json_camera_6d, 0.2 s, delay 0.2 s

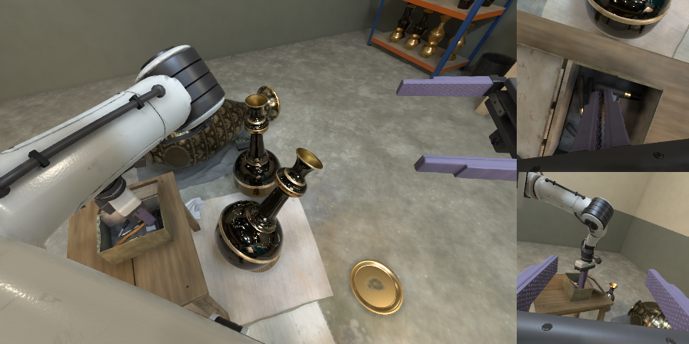R 222 -70 323, -99 -6 14, 12 -86 49, 128. L -313 132 657, 10 56 82, 76 49 -42, 5. Head 20 50. Camera 1107, 0 -64 -76
{"right": {"position": [0.222, -0.070, 0.323], "rotation": [-0.093, -0.502, -0.860, 0.121, -0.863, 0.490], "gripper": 0.128}, "left": {"position": [-0.313, 0.132, 0.657], "rotation": [0.637, -0.669, 0.382, 0.765, 0.487, -0.422], "gripper": 0.005}, "head": [0.352, 0.871]}

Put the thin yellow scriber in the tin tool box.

{"right": {"position": [0.222, -0.070, 0.323], "rotation": [-0.093, -0.501, -0.860, 0.121, -0.863, 0.490], "gripper": 0.128}, "left": {"position": [-0.314, 0.141, 0.667], "rotation": [0.638, -0.669, 0.382, 0.765, 0.492, -0.416], "gripper": 0.019}, "head": [0.352, 0.871]}
